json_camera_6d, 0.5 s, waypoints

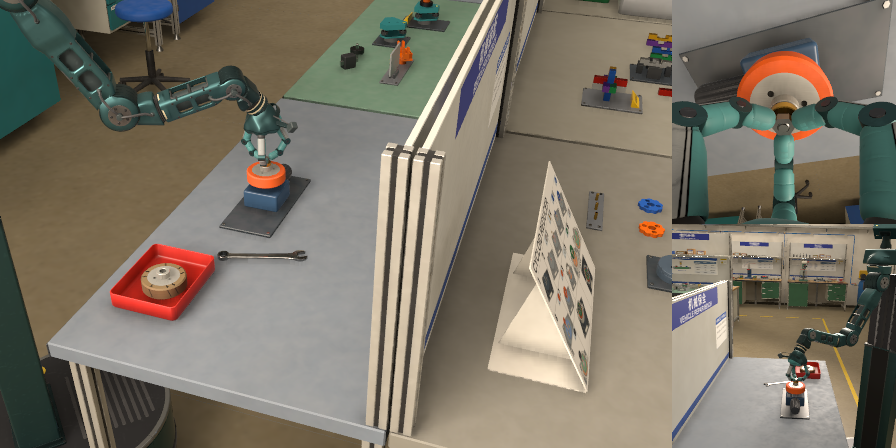R -181 -162 1918, 2 83 56, -88 28 -38, 17, tips 0 -17 136, 14 8 136, -14 8 136. Base. Camera 1059, 2 -83 -55
{"arm": {"position": [-0.181, -0.162, 1.918], "rotation": [0.474, 0.487, -0.734, -0.880, 0.279, -0.384], "gripper": 0.017, "thumb": [0.000, -0.017, 0.136], "index": [0.014, 0.008, 0.136], "middle": [-0.014, 0.008, 0.136]}, "base": [0.000, 0.000, 0.000]}

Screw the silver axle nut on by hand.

{"arm": {"position": [-0.181, -0.161, 1.918], "rotation": [1.000, -0.011, -0.013, -0.004, 0.556, -0.831], "gripper": 0.024, "thumb": [0.000, -0.020, 0.136], "index": [0.017, 0.010, 0.136], "middle": [-0.017, 0.010, 0.136]}, "base": [0.000, 0.000, 0.000]}
